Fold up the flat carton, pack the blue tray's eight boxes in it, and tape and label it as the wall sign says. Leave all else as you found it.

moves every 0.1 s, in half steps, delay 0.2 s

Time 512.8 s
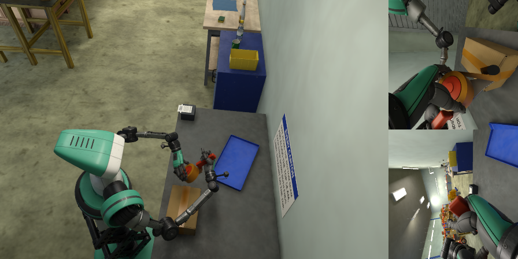C550 R530817482444446563542547578000t518534625i520536576m505534576r492528573l477526572e482859382 L505847464567572481529498596096t516503625i521390621m504388622r487391620l472396602e413841527

Rt520476495i501506511m500506512r498506512l501508510 Lt497455498i499522505r502510503
Rt517477492i500507511m500507512r499507512l501508510
Rt514469487i500508510m500508511r499508511l501509509
R498502499501500498500t500474491i500509510m500509511r500510511l501510508
Rt494480494i500510509m500510510r500511510l501511508
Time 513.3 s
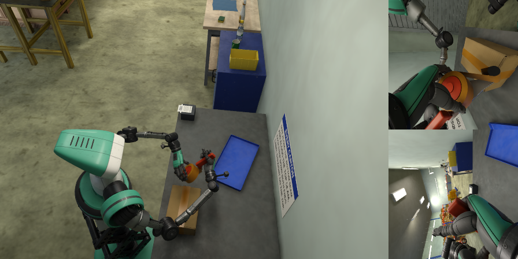C550 R530817482444446563542548577035t544493621i521543593m505543597r489538594l478538589e482859382 L504847464567572481529498596096t515503625i521390621m504388622r488391620l472396602e413841527

Rt491487496i500511509m500511510r500511510l501512507
Rt494492497i500512508m500512509r500513509l500512506 Lt496456498r502511503
R497498501t497495497i500510507m499513508r499513508l499513506
Rt498497498i500508506m499514508r500514507l499513505
R499498502i500505505m499515507r500515506l498514504
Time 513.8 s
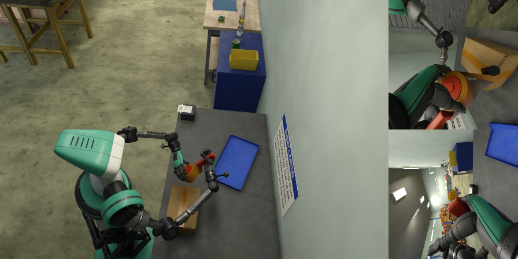C550 R530817482444446563542547578077t536469613i521561608m505562613r489558611l478558601e482859382 L505847464567572481529498596096t515504625i521390621m505388622r488391621l472396602e413841527

R504496502i500504504m500516505r500516505l499511503
R510494502t500499500i500504504m500516504r499516504l499509502
R523486501i500504504m500517503r499517503l500506502
R538480503i500504504m500513503r499514502l500505502
R553472503i500504503m500509502r500511502l500504502 Li499521505r502512503
